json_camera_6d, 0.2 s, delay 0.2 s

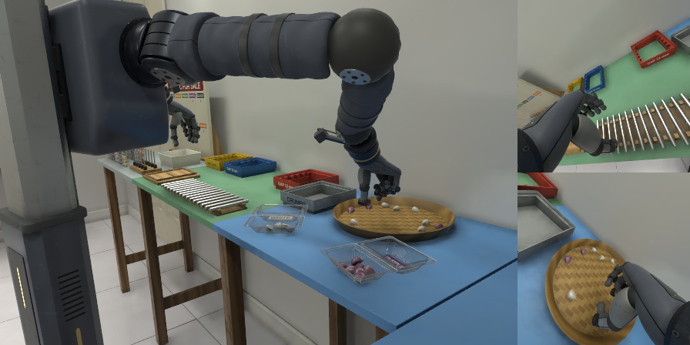R 271 75 944, 5 97 22, 74 -18 65, 19, tips 17 23 107, 17 71 108, 6 43 74, -10 41 66, -21 39 60. L -235 -103 1291, 5 98 22, -65 20 -73, 60, tips 15 -10 124, 21 -84 125, 4 -84 125, -12 -85 122, -27 -87 109. Camera 352, -5 -97 -22
{"right": {"position": [0.271, 0.075, 0.944], "rotation": [-0.671, -0.127, 0.730, 0.740, -0.183, 0.648], "gripper": 0.019, "thumb": [0.017, 0.023, 0.107], "index": [0.017, 0.071, 0.108], "middle": [0.006, 0.043, 0.074], "ring": [-0.010, 0.041, 0.066], "little": [-0.021, 0.039, 0.060]}, "left": {"position": [-0.235, -0.103, 1.291], "rotation": [0.755, 0.101, -0.648, -0.654, 0.198, -0.730], "gripper": 0.060, "thumb": [0.015, -0.010, 0.124], "index": [0.021, -0.084, 0.125], "middle": [0.004, -0.084, 0.125], "ring": [-0.012, -0.085, 0.122], "little": [-0.027, -0.087, 0.109]}}

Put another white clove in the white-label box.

{"right": {"position": [0.312, 0.074, 0.941], "rotation": [-0.411, -0.179, 0.894, 0.910, -0.135, 0.391], "gripper": 0.020, "thumb": [0.017, 0.023, 0.107], "index": [0.017, 0.071, 0.108], "middle": [0.006, 0.043, 0.074], "ring": [-0.010, 0.041, 0.066], "little": [-0.021, 0.039, 0.059]}, "left": {"position": [-0.235, -0.103, 1.292], "rotation": [0.755, 0.101, -0.648, -0.654, 0.198, -0.730], "gripper": 0.060, "thumb": [0.015, -0.009, 0.124], "index": [0.021, -0.085, 0.125], "middle": [0.004, -0.084, 0.125], "ring": [-0.012, -0.085, 0.122], "little": [-0.027, -0.087, 0.109]}}
